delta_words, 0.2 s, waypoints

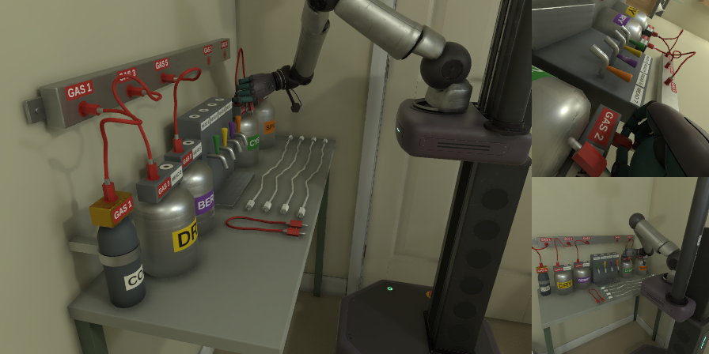R -102 286 1221, -94 25 23, -24 -1 -97, 1, tips 16 37 104, 18 61 108, 6 45 63, -10 43 56, -22 42 51. Base. Camera 508, 0 41 91, 100 0 0

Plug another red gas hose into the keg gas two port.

R right 1 down 7 away 2 tipaway 0 close 1t505522486i506472480m500500500r500500500l500500500 B500500500
